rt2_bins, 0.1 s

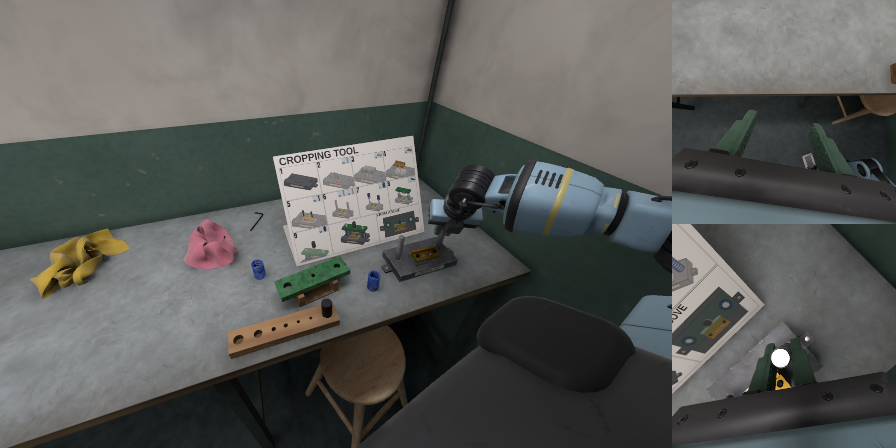R 477 -580 86, 30 -30 -91, -68 -74 1, 18. L 461 329 146, 42 -20 -89, -44 -90 0, 68. Base. Head -32 39. Camera 176 -45 547, 66 -41 -63, -53 -85 0

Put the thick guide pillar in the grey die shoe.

0 128 128 126 128 128 128 254 128 128 128 128 128 128 98 128 128 128 128 128
